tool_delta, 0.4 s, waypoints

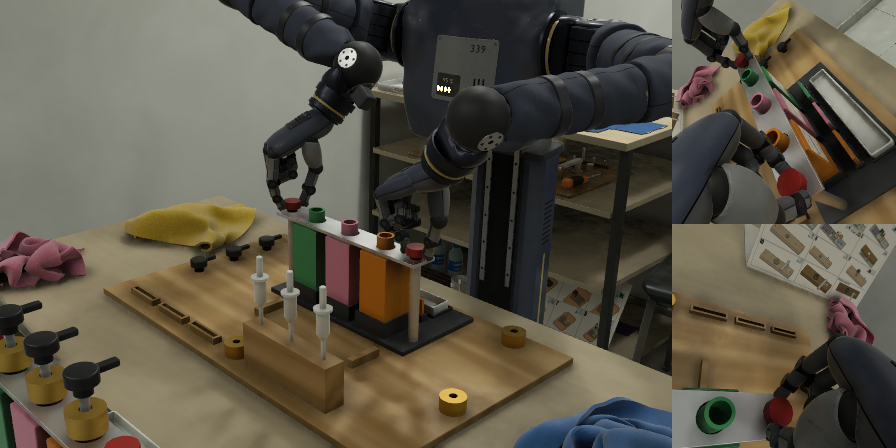R -66 414 1211, 0 100 -1, -97 0 -24, 10, tips 12 29 124, 17 63 126, 6 45 63, -10 43 56, -22 42 51. L 104 416 1025, 0 100 1, 64 1 -77, 8, tips 22 -31 124, 15 -65 125, 6 -45 63, -10 -43 56, -22 -41 51. Base. Camera 1371, 0 35 94, 100 0 0

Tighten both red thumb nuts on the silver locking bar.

R498497500500500484490t514537483i505463481m500499501r500500500l500500500 L503499499499500485492t492465483i507537481m500500501r500500500l500500500 B500500500
